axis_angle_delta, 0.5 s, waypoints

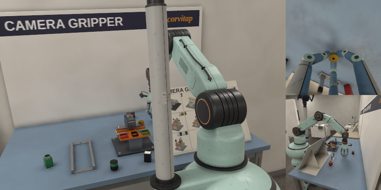R 602 2 38, 0 -1 -100, 17 -98 1, 19, tips 0 -17 146, 15 8 146, -16 9 147. Base. Camera -625 420 574, 92 -26 -30, -29 -96 -4

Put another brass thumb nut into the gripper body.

position: 0.0 0.0 0.6; rotation: -0.02 1.00 -0.06 0.1; gripper: 0.4; thumb: 0.0 1.4 -0.6; index: -1.6 -0.7 -0.9; middle: 1.6 -1.1 -1.0
base: 0.0 0.0 0.0
